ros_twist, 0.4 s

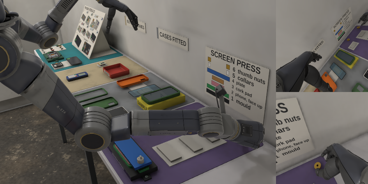R 715 -309 53, 45 55 -71, 77 -63 0, 27, tips 15 18 124, 15 76 125, 6 43 74, -10 40 66, -22 39 59. L 555 251 312, 0 -1 -100, -95 31 0, 96, tips 15 12 123, 21 -106 124, 4 -106 125, -13 -107 122, -28 -104 102. Base. Camera 107 -877 610, 36 82 -44, 89 -44 -9

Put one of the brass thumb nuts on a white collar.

right_twist: {linear: {x: 0.006, y: 0.008, z: -0.017}, angular: {x: 0.00, y: 0.00, z: 0.04}}
right_gripper: {position: 0.027}
right_thumb: {thumb_x: 0.000, thumb_y: 0.000, thumb_z: 0.000}
right_index: {index_x: 0.000, index_y: 0.000, index_z: 0.000}
right_middle: {middle_x: 0.000, middle_y: 0.000, middle_z: 0.000}
right_ring: {ring_x: 0.000, ring_y: 0.000, ring_z: 0.000}
right_little: {little_x: 0.000, little_y: 0.000, little_z: 0.000}
left_twist: {linear: {x: 0.000, y: 0.000, z: 0.000}, angular: {x: 0.00, y: 0.00, z: 0.00}}
left_gripper: {position: 0.096}
left_thumb: {thumb_x: 0.000, thumb_y: 0.000, thumb_z: 0.000}
left_index: {index_x: 0.000, index_y: 0.000, index_z: 0.000}
left_middle: {middle_x: 0.000, middle_y: 0.000, middle_z: 0.000}
left_ring: {ring_x: 0.000, ring_y: 0.000, ring_z: 0.000}
left_little: {little_x: 0.000, little_y: 0.000, little_z: 0.000}
cmd_vel: {linear: {x: 0.000, y: 0.000}, angular: {z: 0.000}}
